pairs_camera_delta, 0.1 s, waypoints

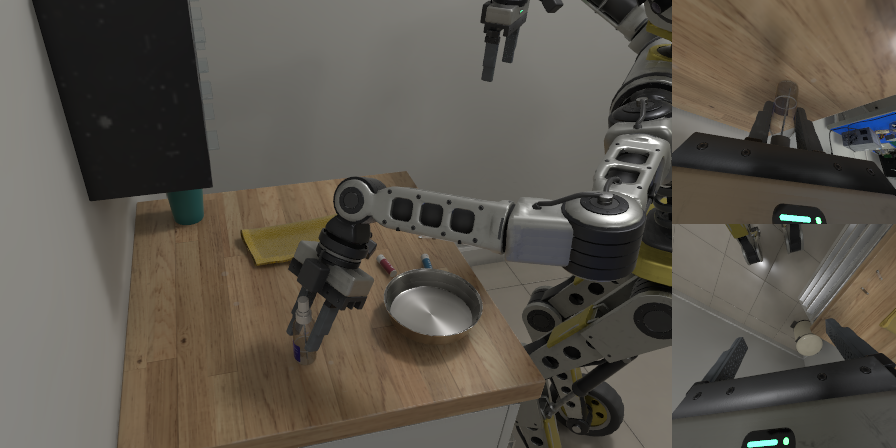R 318 -311 1132, -1 81 58, -53 49 -70, 110. L -44 156 813, -38 90 23, 67 43 -60, 30. Camera 1518, 1 -81 -58

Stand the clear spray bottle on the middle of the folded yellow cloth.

L: position x=+0 y=-2 z=-1 rotation rx=+0.5 ry=-0.2 rz=+0.2 grip=-4
